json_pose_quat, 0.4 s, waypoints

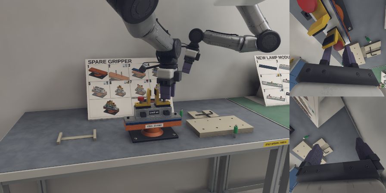R 189 -233 209, 23 0 -97, 0 -100 0, 94. L 250 122 164, 0 0 -100, -28 -96 0, 33. Base. Camera 179 923 392, 19 -94 -28, -98 -20 0
{"right": {"position": [0.189, -0.233, 0.209], "rotation": [0.002, 0.993, -0.001, 0.114], "gripper": 0.094}, "left": {"position": [0.250, 0.122, 0.164], "rotation": [0.001, -0.990, 0.139, 0.002], "gripper": 0.033}, "base": [0.000, 0.000, 0.000]}

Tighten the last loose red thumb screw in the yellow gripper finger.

{"left": {"position": [0.250, 0.112, 0.164], "rotation": [0.000, -0.972, -0.233, 0.000], "gripper": 0.000}}
